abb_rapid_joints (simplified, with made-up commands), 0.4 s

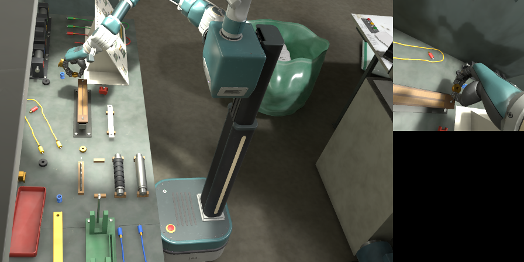R joints 98 51 -119 108 -133 63 -88, 573 -208 126, -1 -1 -100, 95 -30 0, 18, tips 15 29 124, 23 62 125, 6 62 125, -10 43 56, -22 42 51. Torso joints 745. Base. Camera 574 1259 1389, -25 -65 -72, -97 18 18
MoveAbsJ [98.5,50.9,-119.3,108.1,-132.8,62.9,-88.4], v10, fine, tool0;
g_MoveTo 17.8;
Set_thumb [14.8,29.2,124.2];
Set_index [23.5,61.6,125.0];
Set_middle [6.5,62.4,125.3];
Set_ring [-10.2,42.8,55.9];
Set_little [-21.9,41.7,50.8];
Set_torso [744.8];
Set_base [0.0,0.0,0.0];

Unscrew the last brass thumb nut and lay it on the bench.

MoveAbsJ [95.4,39.3,-115.5,94.8,-126.8,72.4,-77.3], v150, fine, tool0;
g_MoveTo 2.4;
Set_thumb [15.8,47.8,118.4];
Set_index [22.0,53.4,122.3];
Set_middle [6.3,54.4,122.1];
Set_ring [-10.6,42.3,55.7];
Set_little [-21.4,41.7,50.7];
